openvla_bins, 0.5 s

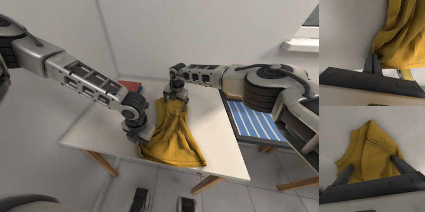R 86 -6 604, 3 66 75, 81 42 -40, 110. L -72 147 438, 0 71 70, 89 32 -33, 2. Base. Camera 437, 0 -71 -70

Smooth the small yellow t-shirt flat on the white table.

128 128 128 128 128 128 255 128 128 128 127 128 127 82 128 128 128
